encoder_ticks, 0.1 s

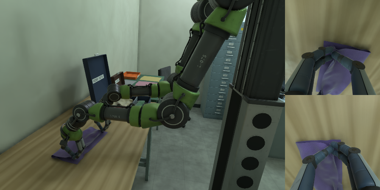R joints -19 11 77 -20 -52 -146, 578 -83 848, 0 2 -100, -99 14 0, 0, tips 0 -6 145, 12 3 146, -12 3 146. L joints -5 12 74 -3 -46 -171, 609 168 847, 0 -5 -100, 100 3 0, 0, tips 0 6 141, 12 -6 144, -12 -6 144. Torso joints 745. Base. Camera 219 775 1356, 15 -94 -31, -98 -17 5
1836,2172,2918,1815,1459,391,0,0,-6,145,12,3,146,-12,3,146,1986,2190,2892,2013,1520,106,0,0,6,141,12,-6,144,-12,-6,144,745,0,0,2048

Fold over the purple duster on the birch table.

1838,2170,2915,1815,1463,391,0,0,24,125,12,-18,133,-12,-22,132,1987,2189,2889,2015,1523,104,0,0,-14,129,12,12,135,-12,12,135,745,0,0,2048
